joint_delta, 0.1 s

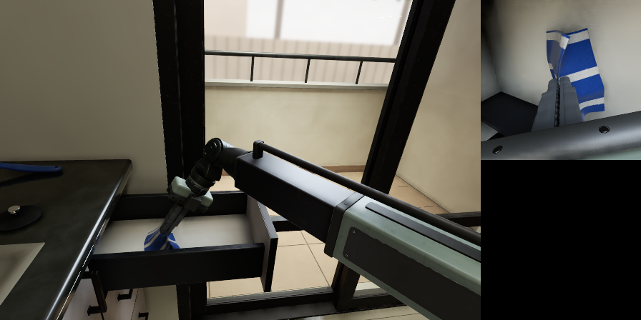R joints -79 217 33 -77 19, 72 806 752, -47 32 -82, 68 -46 -57, 2. Torso joints 462. Camera -273 330 1236, 74 52 -43, 59 -80 5

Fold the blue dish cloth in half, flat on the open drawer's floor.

R507483558542516499
